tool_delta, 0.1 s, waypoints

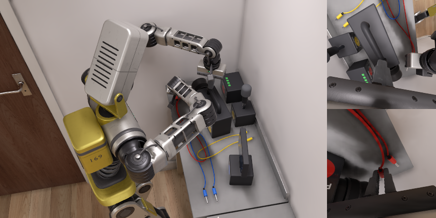R -7 1276 1154, 12 85 51, -97 -2 25, 13. L 118 1125 1057, 0 100 0, -93 0 37, 0. Base. Camera 2186, -6 77 64, 100 8 0

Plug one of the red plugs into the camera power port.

R525496461513501535488 L500500507500500500500 B500500500
